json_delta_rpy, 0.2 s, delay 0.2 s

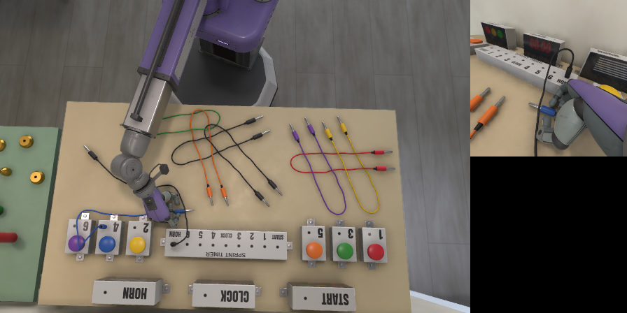R 699 194 8, -23 42 -88, 87 49 0, 7, tips 17 29 104, 18 67 105, 6 36 86, -9 31 78, -18 32 70. Base. Camera 718 388 1120, -21 -9 -97, -38 92 0

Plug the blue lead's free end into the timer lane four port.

{"arm": {"position": {"x": 0.0, "y": -0.3, "z": -1.3}}}
